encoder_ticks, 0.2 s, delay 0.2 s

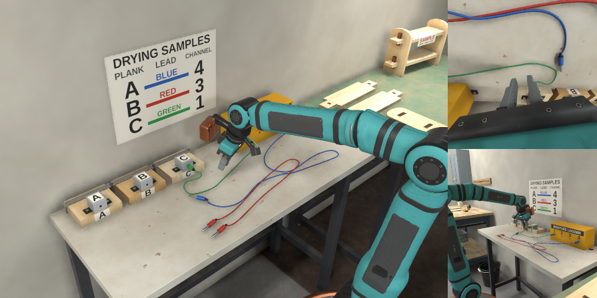R joints -21 -13 116 5 58 -16, 550 205 85, 27 18 -95, -57 82 -1, 21. Camera -491 761 919, 74 -39 -55, -47 -88 1
1808,1904,3367,2101,2711,1871,21

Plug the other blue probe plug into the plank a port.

1677,1916,3372,2083,2688,1942,21
